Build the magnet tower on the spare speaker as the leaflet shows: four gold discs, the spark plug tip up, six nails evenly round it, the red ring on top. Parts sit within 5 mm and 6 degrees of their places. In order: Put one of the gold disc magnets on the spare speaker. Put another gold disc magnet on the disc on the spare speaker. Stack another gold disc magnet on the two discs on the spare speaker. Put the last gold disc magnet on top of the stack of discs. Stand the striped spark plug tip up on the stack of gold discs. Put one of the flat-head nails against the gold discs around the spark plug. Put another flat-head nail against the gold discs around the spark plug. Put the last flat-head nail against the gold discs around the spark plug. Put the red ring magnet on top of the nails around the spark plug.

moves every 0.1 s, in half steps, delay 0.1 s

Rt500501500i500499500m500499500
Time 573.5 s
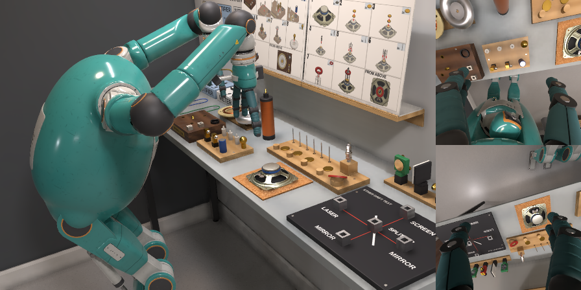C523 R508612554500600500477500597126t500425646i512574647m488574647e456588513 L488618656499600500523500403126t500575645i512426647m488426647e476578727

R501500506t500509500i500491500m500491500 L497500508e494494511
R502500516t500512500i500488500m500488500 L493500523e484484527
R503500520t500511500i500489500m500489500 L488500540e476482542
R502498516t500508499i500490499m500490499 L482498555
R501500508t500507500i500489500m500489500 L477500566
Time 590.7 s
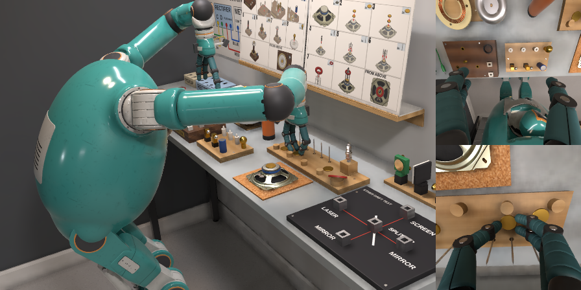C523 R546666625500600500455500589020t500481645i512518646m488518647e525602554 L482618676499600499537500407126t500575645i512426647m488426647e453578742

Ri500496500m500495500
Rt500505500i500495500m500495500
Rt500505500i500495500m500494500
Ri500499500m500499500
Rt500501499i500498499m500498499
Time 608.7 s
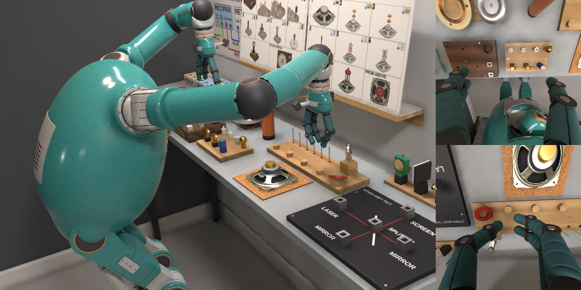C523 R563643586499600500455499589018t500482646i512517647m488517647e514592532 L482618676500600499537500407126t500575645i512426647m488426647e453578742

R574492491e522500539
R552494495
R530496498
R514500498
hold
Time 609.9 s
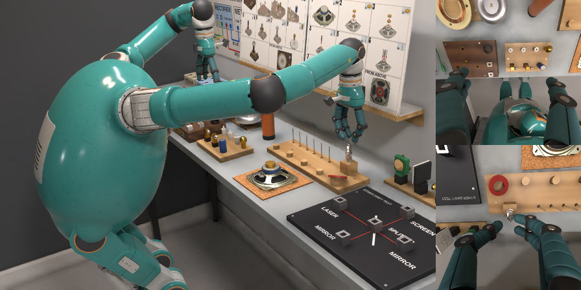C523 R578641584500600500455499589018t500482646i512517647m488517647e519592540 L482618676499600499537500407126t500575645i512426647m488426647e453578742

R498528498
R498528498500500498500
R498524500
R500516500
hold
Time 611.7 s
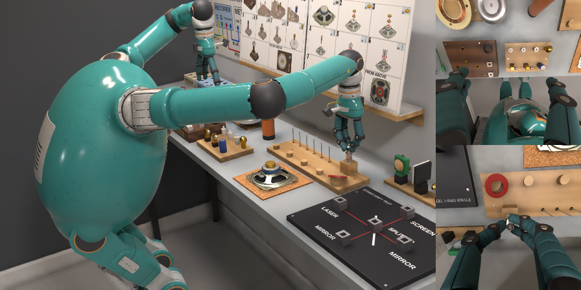C523 R577649584500600500455500589004t500489646i512509647m488511647e518595538 L482618676499600499537500407126t500575645i512426647m488426647e453578742

Rt500507498i500496499m500494498
Rt500506498i500496499
hold
hold
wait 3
R500490500
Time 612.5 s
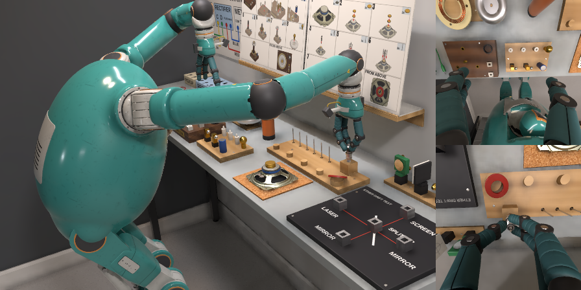C523 R577649584500600500455500589002t500490646i512508647m488511647e518595538 L482618676499600499537500407126t500575645i512426647m488426647e453578742

R500474500
R500458500
R498448500
R478450503
R446462506
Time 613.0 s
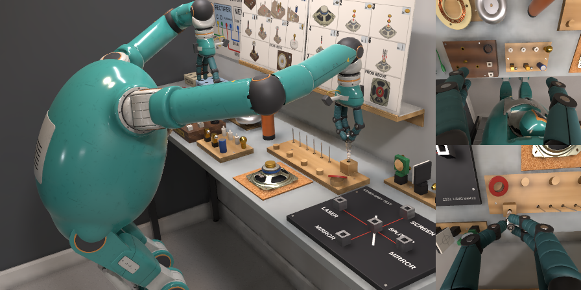C523 R575638585500600500455500589002t500490646i512508647m488511647e518591538 L482618676499600499537500407126t500575645i512426647m488426647e453578742

R420478507e469476456
R402492510
R395500511
R395504511
R395504513
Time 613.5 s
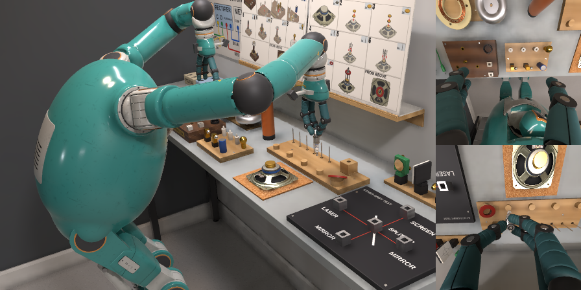C523 R549636587501600500455501589002t500490646i512508647m488511647e508587526 L482618676499600499537500407126t500575645i512426647m488426647e453578742

R395504513
R404502510501500504500
R418502508
R438502507
R460502506
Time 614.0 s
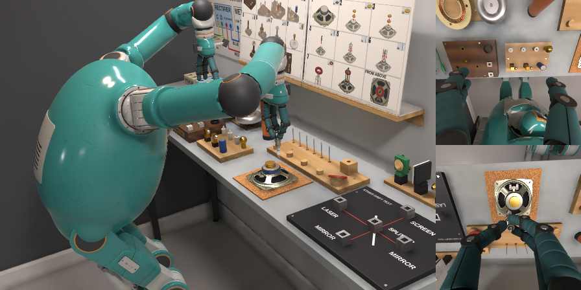C523 R526636590501600500455501589002t500490646i512508647m488511647e502585520 L482618676499600499537500407126t500575645i512426647m488426647e453578742

R478500503
hold
R498500500
hold
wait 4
R500508498504500497500
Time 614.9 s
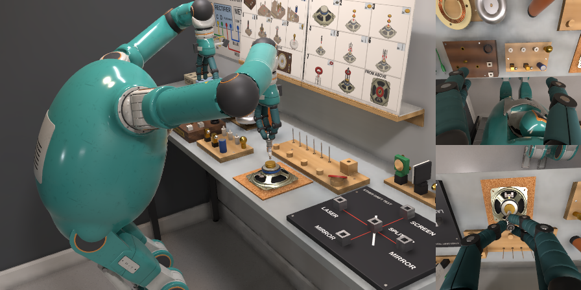C523 R523637591500600500455500589002t500490646i512508647m488511647e502585519 L482618676499600499537500407126t500575645i512426647m488426647e453578742

R499514496506500497500
R499514496504500497500
R500510498
hold
hold
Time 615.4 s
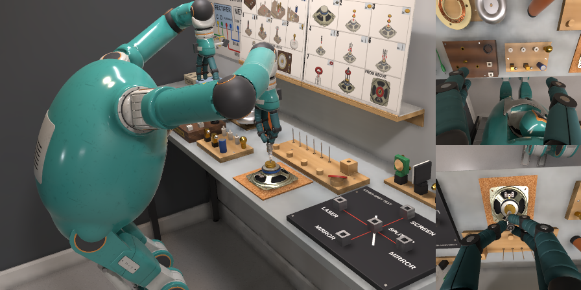C523 R523639590502600502455499589002t500490646i512508647m488511647e500585517 L482618676499600499537500407126t500575645i512426647m488426647e453578742

R500500500
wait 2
Rt500503499i500499500m500497499
Rt500499500i500499500m500499500
Rt500498500i500502500m500502500
Rt500497500i500503500m500503500
Rt500497500i500505500m500504500
Rt500495500i500507500m500505500
Rt500497500m500503500
Ri500503500m500501500
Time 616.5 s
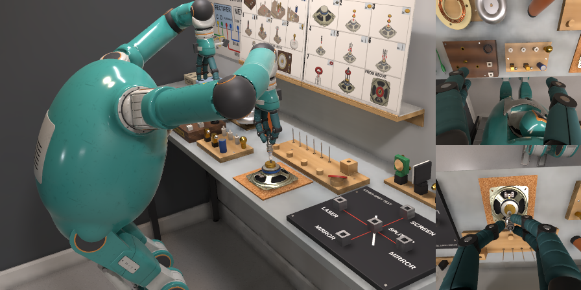C523 R523640590502600502455499589012t500485646i512513647m488515647e500585517 L482618676499600499537500407126t500575645i512426647m488426647e453578742

hold
Rm500499499
hold
hold
hold
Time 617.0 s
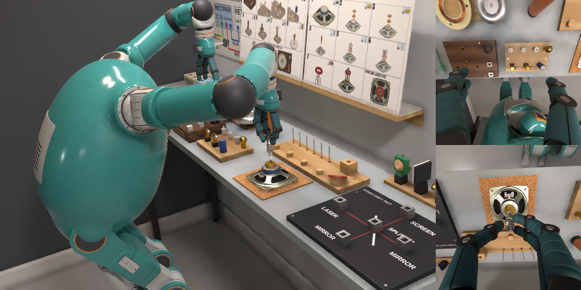C523 R523640590502600502455499589014t500484646i512515647m488515647e500585517 L482618676499600499537500407126t500575645i512426647m488426647e453578742

hold
hold
R500496500t500498499i500502499m500502500
R500492500
R500484500t500498500i500502500
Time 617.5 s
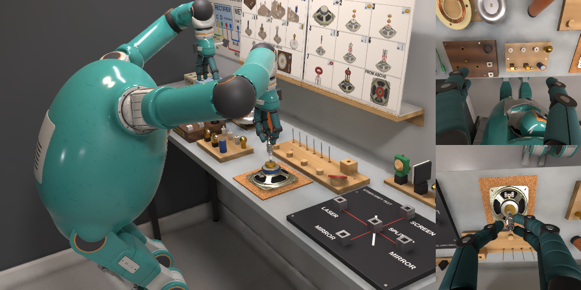C523 R523639590502600502455499589015t500483645i512516646m488516646e500585517 L482618676499600499537500407126t500575645i512426647m488426647e453578742

R500474502
R506466511
R509468523
R521492549e543502546
R531518572498500500500e560510568
